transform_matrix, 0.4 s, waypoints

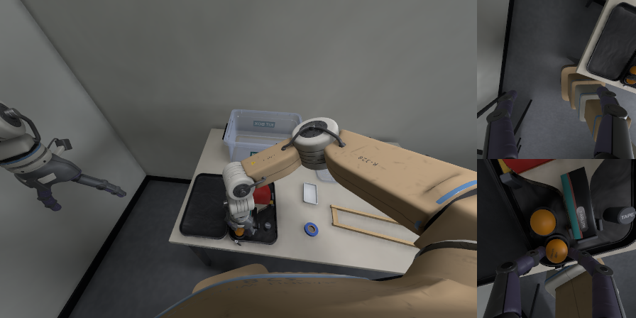R 291 -76 822, 0 0 -100, -65 -76 0, 33, tips 0 -25 146, 0 25 146. L 380 301 1082, 0 0 -100, 0 -100 0, 126, tips 0 75 146, 0 -74 147. Base. Head -15 48. Camera 94 -19 1455, 65 -17 -74, -26 -97 0
right matrix: 0.762 -0.648 -0.003 0.291 -0.648 -0.762 -0.003 -0.076 -0.001 0.004 -1.000 0.822; gripper: 0.033; thumb: 0.000 -0.025 0.146; index: 0.000 0.025 0.146
left matrix: 1.000 0.001 0.000 0.380 0.001 -1.000 0.002 0.301 0.000 -0.002 -1.000 1.082; gripper: 0.126; thumb: 0.000 0.075 0.146; index: 0.000 -0.074 0.147
base: 0.000 0.000 0.000
head: -0.260 0.836

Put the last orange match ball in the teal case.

right matrix: 0.762 -0.648 0.002 0.291 -0.648 -0.762 -0.012 -0.076 0.009 0.007 -1.000 0.815; gripper: 0.030; index: 0.000 0.024 0.146
left matrix: 1.000 0.000 -0.001 0.380 0.000 -1.000 -0.001 0.302 -0.001 0.001 -1.000 1.082
base: 0.000 0.000 0.001
head: -0.248 0.831
